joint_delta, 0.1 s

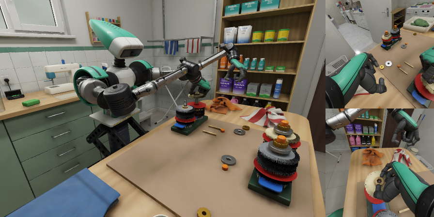R joints 97 23 -74 89 101 -60 24, 484 121 175, -35 34 -87, 65 76 3, 14, tips 17 26 107, 18 66 108, 7 45 65, -10 42 58, -22 41 52. L joints 95 33 -44 48 91 -91 -10, 645 222 230, -23 -36 -91, -83 55 -1, 24, tips 16 -20 107, 16 -74 108, 6 -43 74, -10 -40 66, -21 -39 60. Torso joints 217. Base. Camera 734 -709 413, -46 82 -35, 88 48 -3

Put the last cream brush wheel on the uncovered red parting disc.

R489502496503493509497486t500503498i501496498m500500500r499500499l500500500 L500500500500500500500501t501500500i500500500m500500500r500500500l500500500 B500500500
